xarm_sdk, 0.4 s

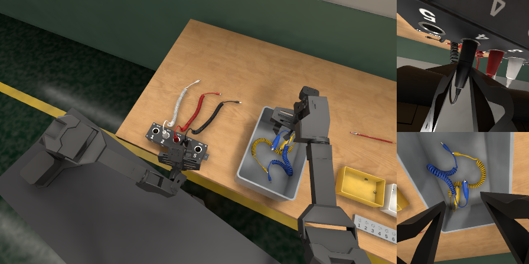R 514 -212 177, 0 -1 -100, -18 98 -1, 56. L 324 76 88, 87 38 -33, -40 92 0, 20. Camera 145 -146 849, 29 25 -92, 58 -81 -4
right.set_servo_cartesian([513.7, -211.9, 176.5, -179.5, -0.3, -169.6])
right.set_gripper_position(725)
left.set_servo_cartesian([324.5, 75.6, 88.2, 179.6, 70.7, -157.0])
left.set_gripper_position(254)

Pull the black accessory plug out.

right.set_servo_cartesian([513.7, -211.9, 176.7, -179.5, -0.3, -169.6])
left.set_servo_cartesian([324.0, 75.9, 93.9, 179.1, 70.5, -155.8])
left.set_gripper_position(125)
